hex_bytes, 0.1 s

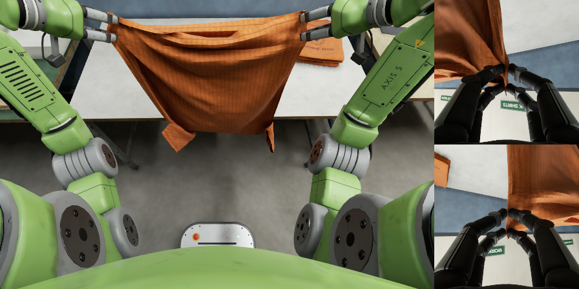R 214 291 458, -38 62 68, -87 0 -49, 0, tips 18 -5 148, 18 10 148, -18 7 148, -18 -8 148. L -250 290 452, 36 62 70, -89 0 46, 0, tips 19 8 148, 18 -8 149, -18 -10 148, -18 6 148. Base. Head 0 63. Camera 778, 0 89 45, 100 0 0

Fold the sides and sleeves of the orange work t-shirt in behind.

8028057F5800800800FFF8008008008008008008008008008008008008027FB7F5800800800FFF800800800800800800800800800800800800800800800800800
